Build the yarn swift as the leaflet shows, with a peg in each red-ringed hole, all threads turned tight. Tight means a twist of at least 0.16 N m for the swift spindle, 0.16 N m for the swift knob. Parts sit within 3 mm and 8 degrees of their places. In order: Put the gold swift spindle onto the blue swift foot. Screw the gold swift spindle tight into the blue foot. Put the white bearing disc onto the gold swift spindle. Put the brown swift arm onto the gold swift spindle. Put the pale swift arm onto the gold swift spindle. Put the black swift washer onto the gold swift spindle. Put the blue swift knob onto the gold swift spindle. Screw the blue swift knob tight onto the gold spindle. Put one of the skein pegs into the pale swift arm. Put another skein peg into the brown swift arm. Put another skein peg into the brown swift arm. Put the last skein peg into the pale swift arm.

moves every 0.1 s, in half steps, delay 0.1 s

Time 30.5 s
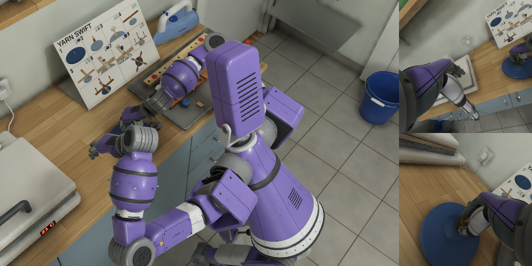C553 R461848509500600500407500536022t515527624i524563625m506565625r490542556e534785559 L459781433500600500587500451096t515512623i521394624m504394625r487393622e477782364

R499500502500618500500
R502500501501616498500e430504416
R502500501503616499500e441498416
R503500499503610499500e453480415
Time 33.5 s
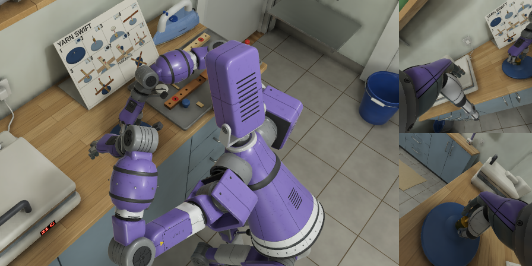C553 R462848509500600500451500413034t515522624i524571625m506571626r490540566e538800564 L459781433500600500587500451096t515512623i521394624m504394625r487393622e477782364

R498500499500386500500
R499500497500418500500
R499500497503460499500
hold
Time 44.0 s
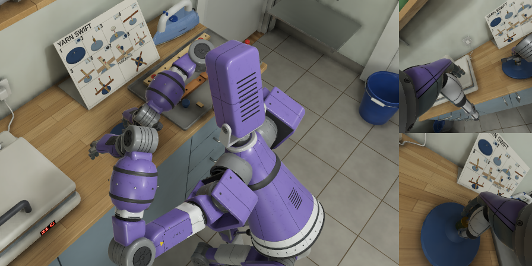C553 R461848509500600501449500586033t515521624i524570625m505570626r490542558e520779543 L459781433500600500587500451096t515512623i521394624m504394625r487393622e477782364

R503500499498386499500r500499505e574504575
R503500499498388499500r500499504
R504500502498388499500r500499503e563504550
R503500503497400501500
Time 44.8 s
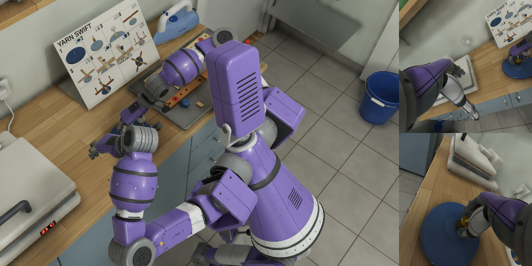C553 R462848509500600501410500456034t515522624i523571625m506571626r490540566e542782564 L459781433500600500587500451096t515512623i521394624m504394625r487393622e477782364

R499502502500422500500e479600502
R501502503500414500500e467588485
R499502502500402500500
R497502501500392500500
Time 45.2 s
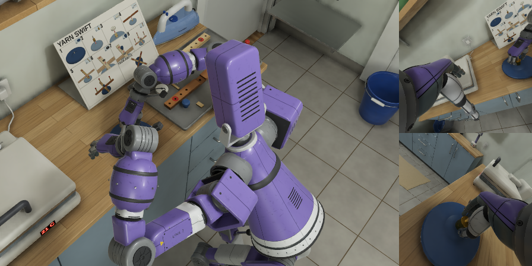C553 R462848509500600500448500414034t515522624i523571625m506571626r490540566e538800564 L459781433500600500587500451096t515512623i521394624m504394625r487393622e477782364

R498502499500384500500
R499500497500406500500e427496432
R499498497501452498500
R499498502
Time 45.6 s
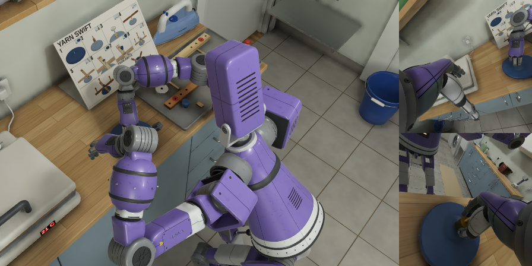C553 R462848509499600498520498402034t515522624i523571625m506571626r490540566e524804552 L459782433500600500587500451096t515512623i521394624m504394625r487393622e477782364

hold
hold
R500500500502500501500
Rt500503500i500498500m500497500
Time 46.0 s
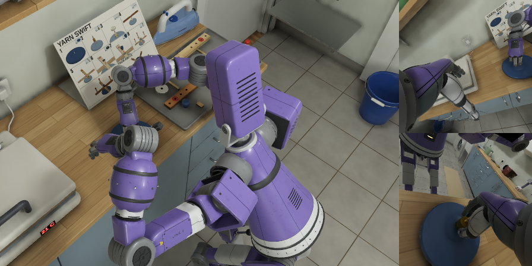C553 R462848509500600499526499403034t515522624i523571625m506571626r490540566e522803550 L459781433500600500587500451096t515512623i521394624m504394625r487393622e477783364

R500500500502502501500t500505500i500495500m500494500
R500500500500504500500t500505500
R500500500500506500500t500502500i500495500m500494500
R500500500500506500500t500499500i500495500m500499500
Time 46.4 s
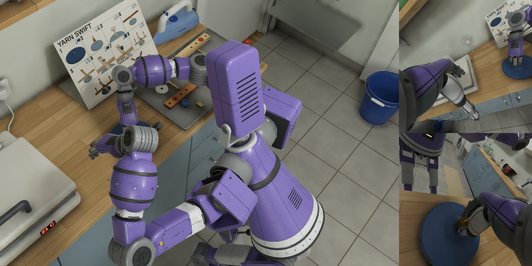C553 R462848509500600500524500403026t515525625i523566625m506566626r490540566e522803550 L459781433500600500587500451096t515512623i521394624m504394625r487393622e477783364

R500500500500510500500i500495500
R499502502500522500500t501506499i500499500m500496499
R499502502500558500500t502514497i499497499m500493498r500501498
R499502502500594500500t502519495i499494497m499490496r500500497e569494562
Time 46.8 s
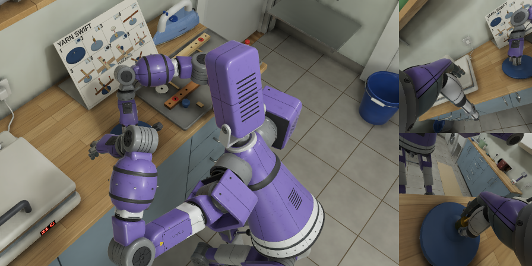C553 R462848509500600500516500401025t514525625i524564626m507566626r490540566e524804552 L459781433500600500587500451096t515512623i521394624m504394625r487393622e477783364

R501500503500608500500t502520494i499491497m499489496r500500497
R500500500499608502500r500500497e569464551
R500500500499600502500t502518495r500500497e552448535
R500500500499590502500r500500497
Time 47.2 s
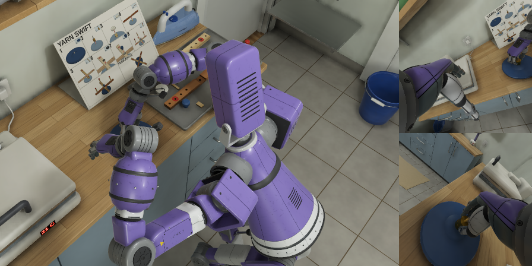C553 R462848509500600501440501420022t515528624i524564625m506565626r490540562e538800564 L459782433500600500587500451096t515512623i521394624m504394625r487393622e477782364

R500500500499586502500r500500497e515444505
R500500500499584502500e502450495
R500500500498582499500t501518495r500501498
R500500500498586499500
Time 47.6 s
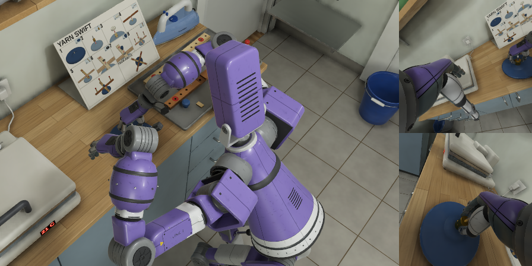C553 R462848509499600501407500462022t515527624i524564625m506565626r490540559e542789565 L459782433500600500587500451096t515512623i521394624m504394625r487393622e477782364

R500500500500598500500e458480468
R500500500500610500500i498491497r500501499
R499502502501616498500e428484437
R497500501501618498500
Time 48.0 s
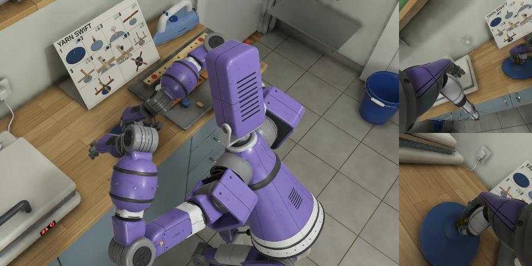C553 R462848509500600499408500540022t515527624i524564625m506565626r490542557e534785559 L459781433500600500587500451096t515512623i521394624m504394625r487393622e477782364

R499500502503618499500r500501499
R500500500503618499500e431512419
R500502500501618498500e440498414
R500500500501606498500e456480419
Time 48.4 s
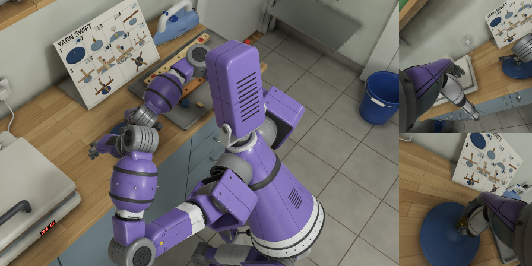C553 R461848509500600500460500592022t515527624i524564625m506564626r490543556e519786544 L459781433500600500587500451096t515512623i521394624m504394625r487393622e477782364

R501500498501566498500
R501500498501526498500e489492475
hold
hold
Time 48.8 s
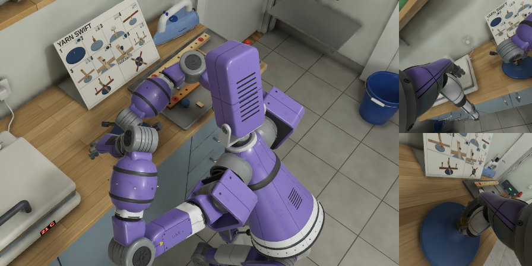C553 R461848510500600500509500600022t514527624i523564625m506564626r490543556e513783533 L459781433500600500587500451096t515512623i521394624m504394625r487393622e477782364

R500500500500498500500t502514496i499495498m500493497
R500500500500494500500t500504499i500498499m500498499
R500500500500484500500t500499500i500501500m500501500
R500500500500470500500t500499500i500501500m500501500
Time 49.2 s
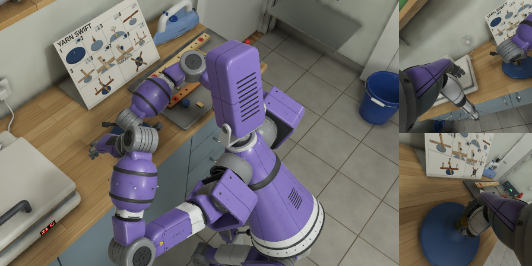C553 R461848510500600500507500600023t514526624i524564625m506565626r490543556e513783533 L459781433500600500587500451096t515512623i521394624m504394625r487393622e477782364

R500500500500438500500t500498500i500502500m500502500
R501500498500404500500t500498500i500502500m500502500e543474556
R501500498500388500500t500496500i500504500m500506500r500499502
R503500499500386500500t500498500m500504500r500499505e564488577
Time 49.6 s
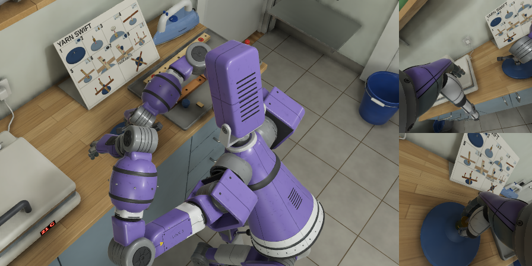C553 R461848509500600501455500589029t514524624i524567625m506568626r490543556e518779540 L459782433500600500587500451096t515512623i521394624m504394625r487393622e477782364

R503500499498384499500i500503500r500499505
R503500499498384499500m500500499r500499506e576506576
R502500501498386499500t501501500r500499505
R501500503497390501500r500499504e563506550
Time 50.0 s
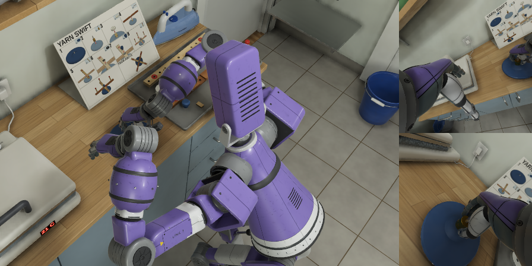C553 R462849509501600501403500526034t514522624i524571625m506571625r490541563e532779555 L459782433500600500587500451096t515512623i521394624m504394625r487393622e477782364

R499498502497404501500
R499498502497418501500e523506517
R499500502497426501500
R497498501497426501500e503556517
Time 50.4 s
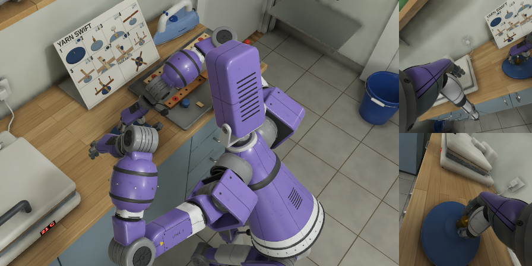C553 R462849509500600501408501460033t515523624i524571625m506571625r490540566e541780563 L459781433500600500587500451096t515512623i521394624m504394625r487393622e477782364

R497500501500424500500e492596514
R499502502500420500500e479608502
R501504503500408500500
R499500502500396500500
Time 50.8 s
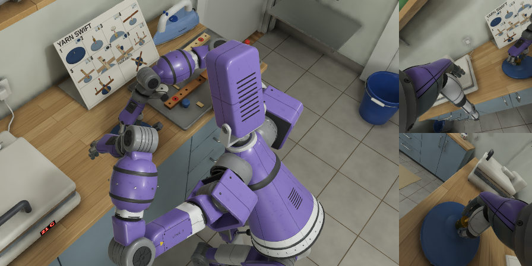C553 R462848509500600501437500422033t515523624i524571625m506571625r490540566e540796565 L459782433500600500587500451096t515512623i521394624m504394625r487393622e477783364

R498500499500388500500
R499500497500386500500
R499500497500416500500
R499500497501462498500
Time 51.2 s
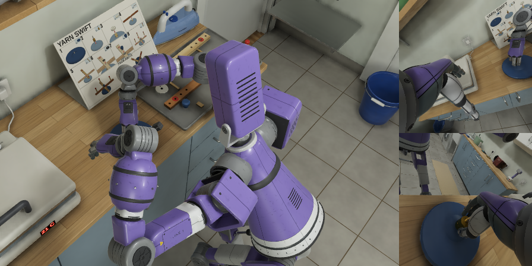C553 R462848509499600499518499402033t515523624i524571625m506571625r490540566e526804554 L459781433500600500587500451096t515512623i521394624m504394625r487393622e477782364

hold
hold
R499500502t500501500m500499500
R500500500502504501500t500505500i500496500m500496500
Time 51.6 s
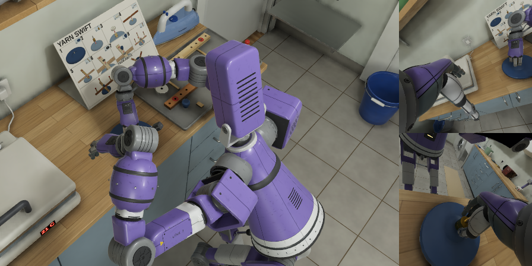C553 R462848509500600499526499403033t515523624i524571625m506571625r490540566e522804550 L459781433500600500587500451096t515512623i521394624m504394625r487393622e477782364

R500500500502506501500t500505500m500496500
R500500500500506500500t500502500m500496500
R500500500500510500500t500499499i500496500m500495500e509496509
R500500500500522500500e518494519
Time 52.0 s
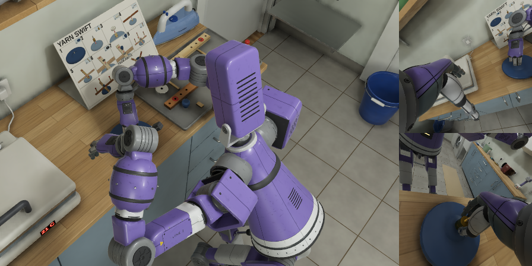C553 R462848509499600500523500403027t515525625i524567625m506567625r490540566e523804551 L459781433500600500587500451096t515512623i521394624m504394625r487393622e477782364

R499500502500558500500i500496500m501500500
R499502502500594500500t500504500i499500500m500498499e568492564
R501500503500610500500t501511498i499497499m500495498r500500498
R501498503499610502500t502517496i499493498m499491497r500500497e569460551
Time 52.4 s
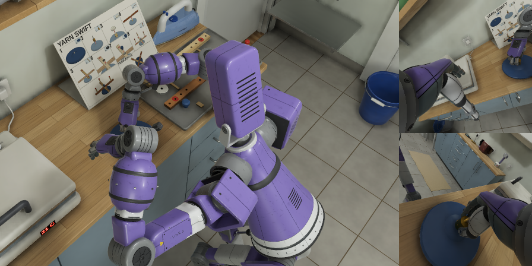C553 R462849509500600501485501401026t515524624i524565625m507566625r490540566e531803558 L459782433500600500587500451096t515512623i521394624m504394625r487393622e477783364

R499498502499602502500t502517495i499491497m500490496
R500498500497590501500i499490497m500489496r500500497e532446517
R500498500499586502500t501516496r500500497
R500498500499582502500e504448495
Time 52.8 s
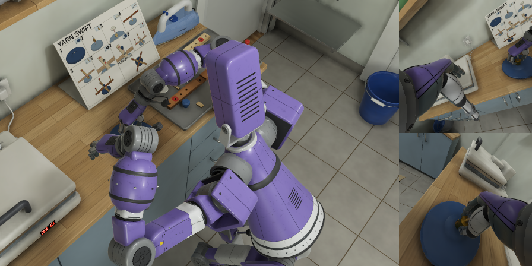C553 R462849509500600501422501437022t515528624i524565625m507565625r490541562e541794566 L459782433500600500587500451096t515512623i521394624m504394625r487393622e477782364

R500498500499582502500t502516496r500500497
R500498500500584500500
R500498500500596500500m499489496r500501497e458484468
R497498501502612501500
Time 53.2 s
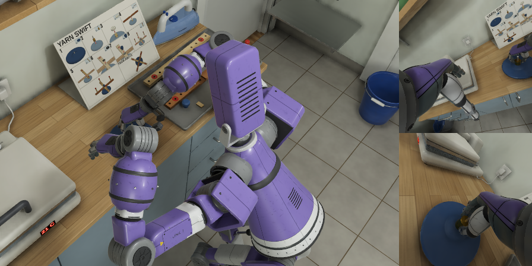C553 R462849509501600500400501500022t514528624i524565625m507566625r490541558e540787564 L459782433500600500587500451096t515512623i521394624m504394625r487393622e477782364

R497498501502616501500e426490436
R497498501502620501500r500501499e421492423
R500498500503618499500
R500498500503620499500e430510416
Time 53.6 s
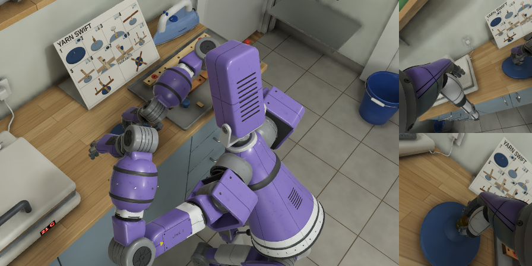C553 R461849509500600500433500574022t515527624i524564625m506564625r490542556e526784552 L459782433500600500587500451096t515512623i521394624m504394625r487393622e477782364

R500500500501616498500e442496415
R500500500501608498500e455478416
R501498498503566499500
hold
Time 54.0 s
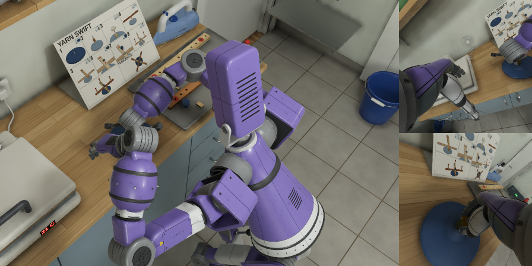C553 R461849509501600500505500600022t514527624i524564625m506565625r490542556e514783535 L459781433500600500587500451096t515512623i521394624m504394625r487393622e477782364

Rt504517495i498492498r499501500
R500498500500500500500
Rt502512497i499494498m500493497
R500498500500498500500t500503499i500498499m500498499r501499500
